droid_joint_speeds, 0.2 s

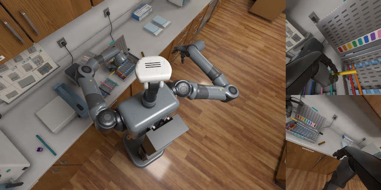R joints -62 62 61 136 83 -60 8, 345 -495 247, 0 0 -100, 100 0 0, 96, tips 17 -13 122, 29 106 123, 6 107 125, -18 107 121. L joints 95 22 -101 68 -104 78 -67, 583 -22 99, -8 -5 -100, -72 -69 10, 0, tips 16 -35 123, 24 -55 125, 6 -45 63, -14 -43 56. Torso joints 757. Base. Camera -150 187 1121, 36 -26 -90, -52 -85 4

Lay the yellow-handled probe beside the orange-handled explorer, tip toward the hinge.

[0.00, 0.00, 0.00, 0.00, 0.00, 0.00, 0.00, 0.00, 0.000, 0.000, 0.000, 0.000, 0.000, 0.000, 0.000, 0.000, 0.000, 0.000, 0.000, 0.000, 0.05, 0.11, -0.01, 0.22, -0.22, -0.53, -0.78, 1.00, 0.000, 0.000, 0.000, 0.000, 0.000, 0.000, 0.000, 0.000, 0.000, 0.000, 0.000, 0.000, 0.000, 0.000, 0.000, 0.00]
